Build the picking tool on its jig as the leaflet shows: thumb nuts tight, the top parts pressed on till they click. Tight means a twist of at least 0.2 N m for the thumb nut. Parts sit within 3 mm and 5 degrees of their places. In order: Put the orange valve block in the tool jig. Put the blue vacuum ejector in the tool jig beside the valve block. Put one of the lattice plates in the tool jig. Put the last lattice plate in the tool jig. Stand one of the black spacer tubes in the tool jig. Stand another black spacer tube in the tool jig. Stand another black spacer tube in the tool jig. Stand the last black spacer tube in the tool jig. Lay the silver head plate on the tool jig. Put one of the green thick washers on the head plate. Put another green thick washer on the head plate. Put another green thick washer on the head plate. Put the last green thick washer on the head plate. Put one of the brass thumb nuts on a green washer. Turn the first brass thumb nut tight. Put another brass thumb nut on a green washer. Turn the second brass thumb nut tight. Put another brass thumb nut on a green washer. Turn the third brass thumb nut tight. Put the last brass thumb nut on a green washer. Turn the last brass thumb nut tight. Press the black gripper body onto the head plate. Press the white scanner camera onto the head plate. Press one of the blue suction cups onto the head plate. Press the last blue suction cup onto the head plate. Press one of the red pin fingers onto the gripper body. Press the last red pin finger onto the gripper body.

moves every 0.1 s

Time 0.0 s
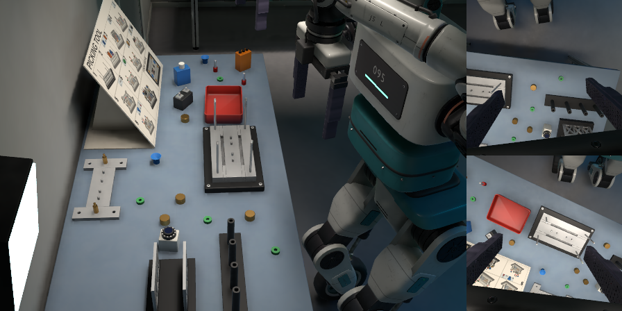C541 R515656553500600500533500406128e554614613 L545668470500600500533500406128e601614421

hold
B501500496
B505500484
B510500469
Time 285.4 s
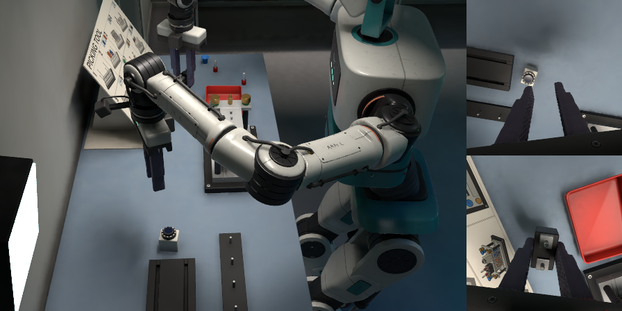C541 R471724586499600500591500458033e532659630 L466706462500600500461500592033e523657416

R513459476500492500500
R516464470500492500500
R518469465500491499500e497481487
R520476462500491499500
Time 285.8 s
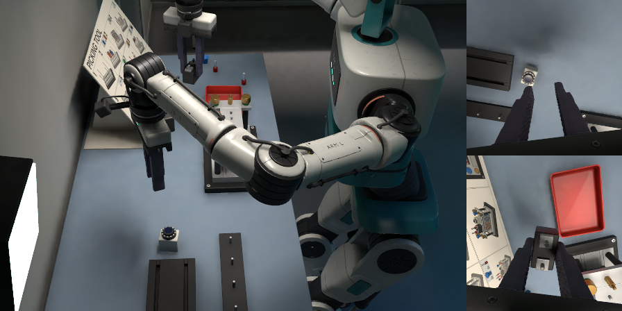C541 R478709572500600500596500470033e532651626 L466706462500600500461500592033e523657416

R521481460500492500500
R522485458500492500500
R523488457500491499500
R523493456499491499500e492491478
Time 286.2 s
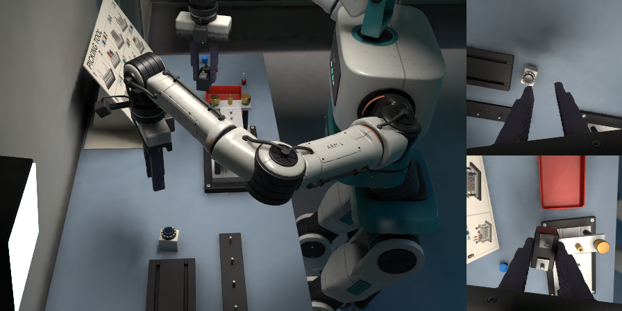C541 R489703553500600501599500483033e528646618 L466706462500600500461500592033e523657416

R523496456499492500500e492491476
R523499456500492500500e491493473
R523501456500491500500e491495472
R523504456499491500500e492497472
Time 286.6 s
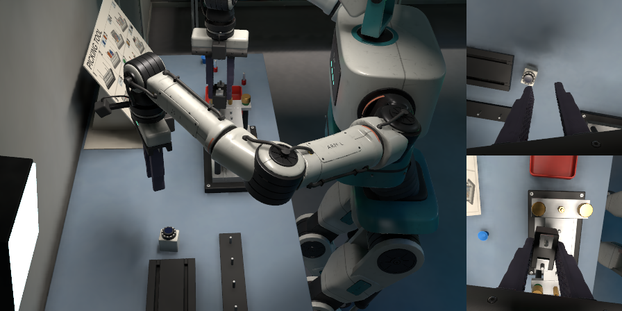C541 R499703533500600501600500497033e524643605 L466706462500600500461500592033e523657416

R522507458499492500500
R518509466499493500500
R513510476500495500500
R506506487500497500500
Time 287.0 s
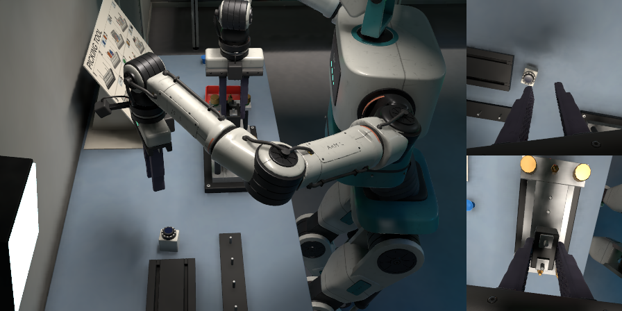C541 R506707520500600501600500506033e521643594 L466706462500600500461500592033e523657416

hold
hold
hold
R500507500
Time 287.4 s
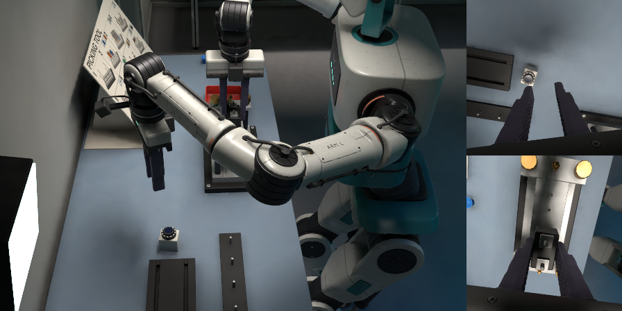C541 R506707520499600500600501507033e521643593 L466706462500600500461500592033e523657416

R500515501
R500515501
R499511500
R500509500
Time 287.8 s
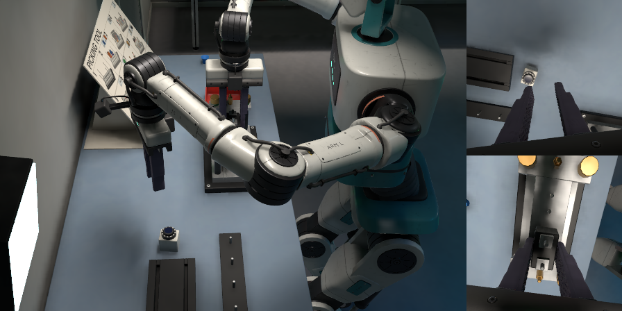C541 R506713520500600500600500506033e520646594 L466706462500600500461500592033e523657416

R500508500
R500511500e499503500
R500514500500500499500e499503501
hold
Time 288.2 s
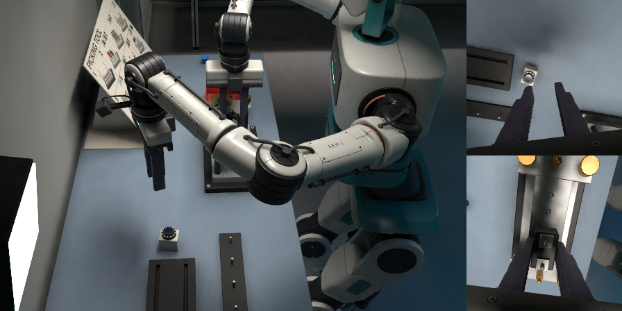C541 R506714520500600500600500506033e520646594 L466706462500600500461500592033e523657416

hold
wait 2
R500506501
R500499501
R500497501
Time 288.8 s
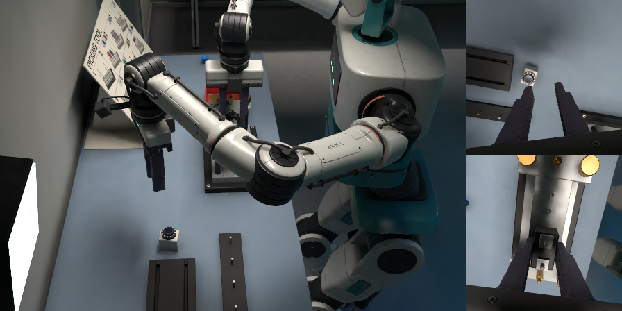C541 R506714520500600500600500506033e520646594 L466707461500600500461500592033e523657416

hold
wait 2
R500499500500500500500
hold
hold
